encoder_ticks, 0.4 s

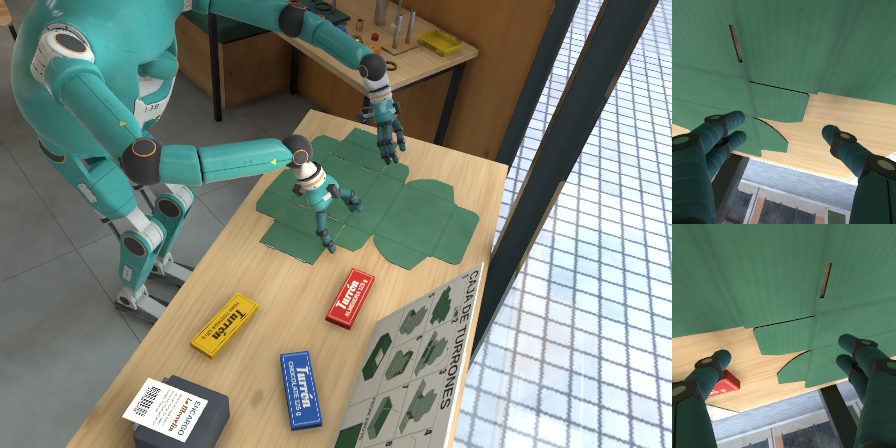R joints 90 50 -59 73 62 -62 -36, 731 -181 40, 51 12 -85, 11 97 20, 110, tips 0 -64 145, 12 63 146, -12 63 146. L joints 95 42 -59 53 74 -56 -62, 775 147 48, 50 -25 -83, 11 97 -22, 79, tips 0 49 146, 12 -48 147, -12 -48 147. Torso joints 396. Base. Camera 932 -1085 959, -17 69 -70, 94 33 10
3074,2618,1379,2873,2749,1344,1638,110,0,-64,145,12,63,146,-12,63,146,3134,2523,1375,2652,2887,1414,1343,79,0,49,146,12,-48,147,-12,-48,147,396,0,0,2048

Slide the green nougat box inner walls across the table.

3064,2613,1377,2871,2741,1355,1640,111,0,-65,146,12,63,147,-12,63,147,3124,2518,1374,2648,2883,1424,1341,80,0,49,146,12,-48,147,-12,-48,147,396,0,0,2048
